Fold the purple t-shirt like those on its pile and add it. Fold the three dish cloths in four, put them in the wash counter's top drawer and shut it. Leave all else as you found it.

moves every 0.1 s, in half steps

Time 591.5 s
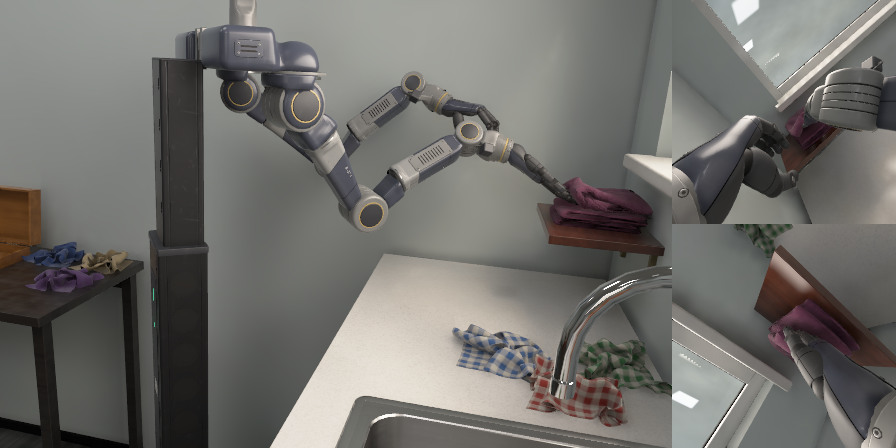C515 R633541584588458478541591490030t555604574i527644597m504653602r482645598l460623585e517576580 L593541629541588477423547543035t515478624i521428625m504428625r488428622l473426609e497560660

R469504509495500480500
R469502509496500482500
R468502507497500486500
R468502507497500490500
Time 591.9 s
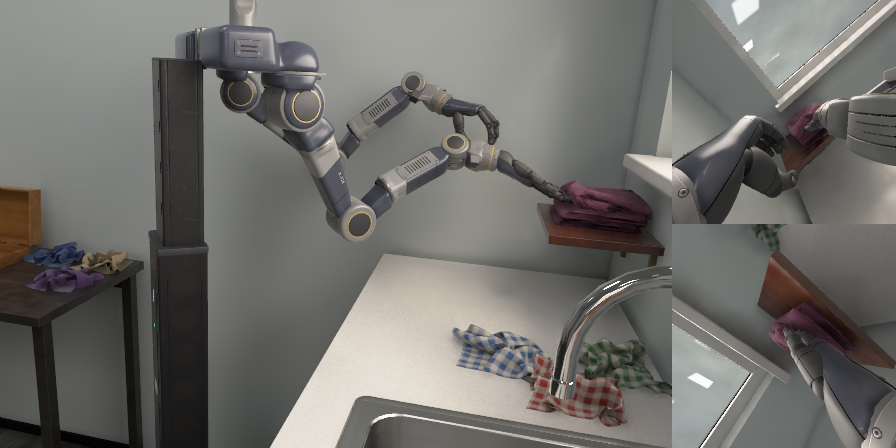C515 R627542586582447479551585488030t555604574i527644597m504653602r482645598l460623585e511581577 L593541629541588477423547543035t515478624i521428625m504428625r488428622l473426609e497560660

R468500507496500493500
R468500507497502495500
R468500507500502496500
R468498507500500496500
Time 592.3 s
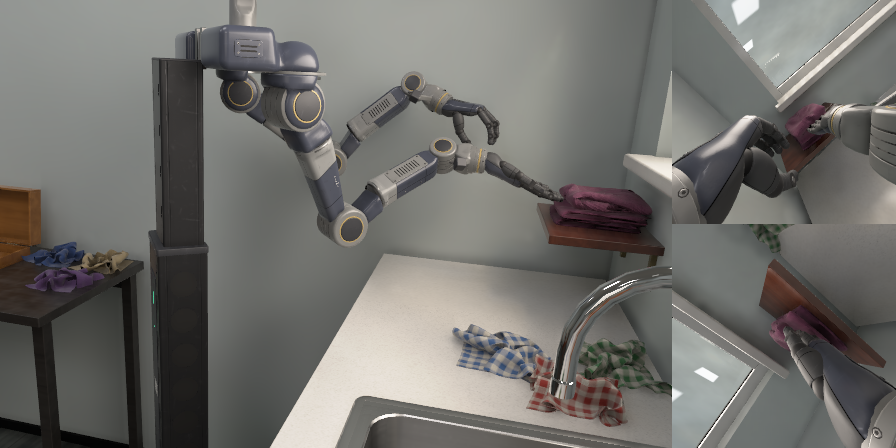C515 R620542588580444480554583486030t555604574i527644597m504653602r482645598l460623585e506584575 L593541629541588477423547543035t515478624i521428625m504428625r488428622l473426609e497560660

R470500506500500496500
R469500504498500496500
R467500505498500496500
R470498506499500494500
